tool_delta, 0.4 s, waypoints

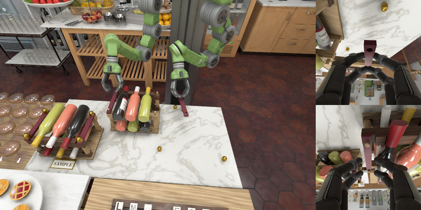R -254 600 686, -5 84 -54, 100 0 -9, 27, tips 18 -21 147, 18 21 147, -18 21 147, -18 -21 146. L 131 617 654, 10 79 -61, 99 0 16, 15, tips 18 16 145, 18 -15 145, -18 -5 142, -18 4 142. Base. Camera 809, 0 73 69, 100 0 0

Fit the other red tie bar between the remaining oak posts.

R501500499499499499499t500500500i500500500m500500500r500501500 L505412465511498515485t500477489i500533482m500525485r500476485 B500500500
